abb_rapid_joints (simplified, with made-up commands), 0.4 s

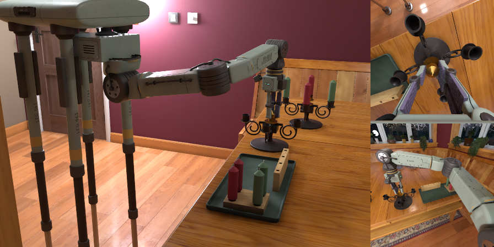R joints 2 99 -81 86 -82 99 -85, 644 376 911, 0 0 -100, 16 99 0, 28. Torso joints 616. Base. Camera 1164 -1002 1324, -53 79 -30, 83 56 0
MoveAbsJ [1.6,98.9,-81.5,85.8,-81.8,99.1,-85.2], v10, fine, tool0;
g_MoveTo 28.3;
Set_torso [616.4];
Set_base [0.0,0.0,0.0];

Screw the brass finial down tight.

MoveAbsJ [1.7,101.3,-84.2,85.4,-79.1,96.7,-29.2], v30, fine, tool0;
g_MoveTo 18.7;
Set_base [0.2,0.0,0.0];
